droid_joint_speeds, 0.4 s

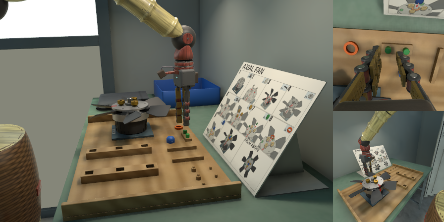R joints -2 29 26 71 0 54 0, 707 24 76, 0 0 -100, 3 -100 0, 28. Torso joints 146. Base. Camera 416 -909 387, 23 93 -28, 97 -24 -3

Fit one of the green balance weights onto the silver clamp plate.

[0.00, 0.07, 0.03, -0.02, 0.02, -0.08, -0.02, 0.83, 0.000, 0.000, 0.000, 0.000]
